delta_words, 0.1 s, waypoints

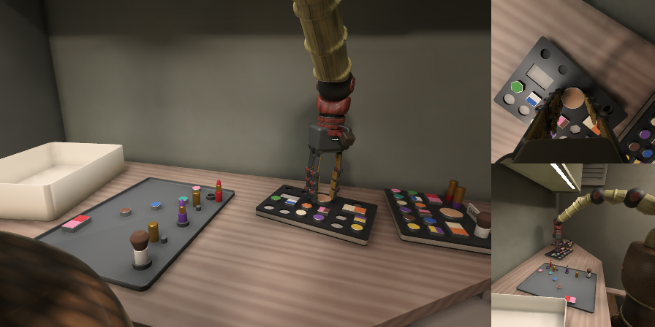R 211 305 705, 0 100 0, 96 0 26, 48. Base. Camera 350, 1 31 95, 100 -2 0

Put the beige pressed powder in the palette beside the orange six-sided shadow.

R down 2 tipaway 0 close 7 B500500500
